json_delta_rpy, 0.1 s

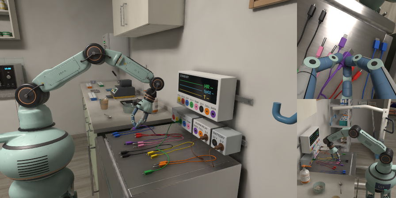R -192 -489 98, 1 48 -88, 99 -9 -4, 9, tips 0 -16 146, 4 2 142, -13 9 146. Base. Camera -1095 -196 483, 90 -36 -24, -38 -93 0

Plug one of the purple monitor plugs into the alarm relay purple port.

{"arm": {"position": {"x": -4.7, "y": -7.3, "z": 1.9}, "rotation": {"roll": -2.8, "pitch": 2.1, "yaw": -4.7}, "grip": 0.00, "index": {"index_x": 1.8, "index_y": 1.3, "index_z": 0.8}, "middle": {"middle_x": -1.1, "middle_y": 0.4, "middle_z": 0.6}}}
